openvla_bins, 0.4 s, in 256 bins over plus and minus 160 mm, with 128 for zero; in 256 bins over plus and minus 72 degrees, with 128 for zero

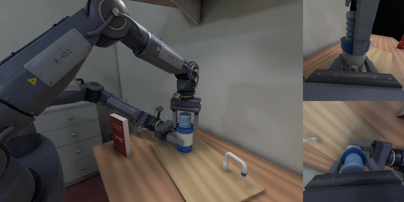R 138 104 576, 5 96 29, -88 -10 46, 71. L 140 159 591, 79 28 -55, -61 25 -75, 64. Base. Camera 387, -5 -96 -29

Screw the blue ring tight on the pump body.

128 128 128 129 141 132 149 128 128 128 128 128 128 125 128 128 128
